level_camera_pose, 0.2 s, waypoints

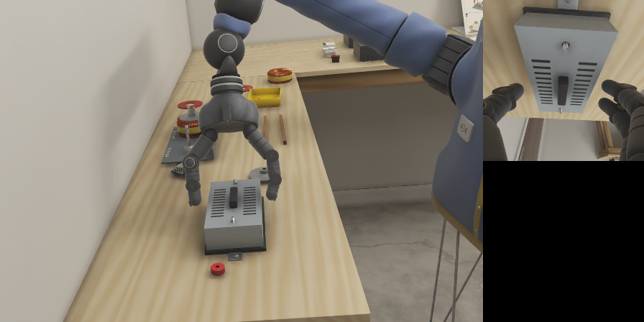R -52 427 842, 0 87 -50, 100 0 -2, 115, tips 0 -71 177, 15 66 178, -15 67 178. Camera 494, -4 40 92, 100 9 0
R487607460500587450600500498115t500500500i500500500m500500500

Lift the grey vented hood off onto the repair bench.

R487610461500587450600500498109t500505500i500498500m500498500
